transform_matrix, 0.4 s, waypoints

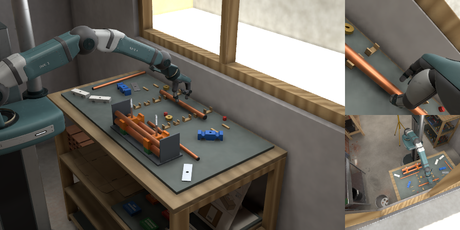R 39 767 56, 0 0 -100, -1 100 0, 22, tips 15 21 124, 15 72 126, 7 44 74. Base. Camera 1343 -228 853, -71 52 -47, 59 81 -1
matrix: -1.000 -0.010 0.002 0.039 -0.010 1.000 0.002 0.767 -0.002 0.002 -1.000 0.056; gripper: 0.022; thumb: 0.015 0.021 0.124; index: 0.015 0.072 0.126; middle: 0.007 0.044 0.074
base: 0.000 0.000 0.000

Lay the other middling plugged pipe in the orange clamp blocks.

matrix: -1.000 -0.009 0.003 0.041 -0.009 1.000 0.003 0.767 -0.003 0.003 -1.000 0.034; middle: 0.006 0.044 0.074
